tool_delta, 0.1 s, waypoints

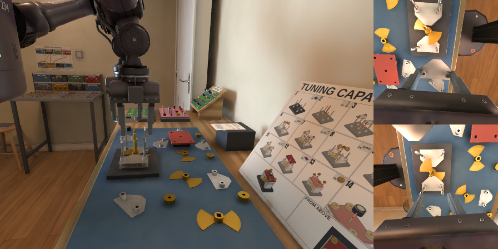R -120 166 491, 0 100 0, 97 0 24, 55. L -184 169 635, 0 100 0, -99 0 -14, 69. Base. Camera 1148, 1 29 96, 100 -4 0

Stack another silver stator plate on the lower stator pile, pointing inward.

R480544505500500470477 L534479493500500501496 B500500500
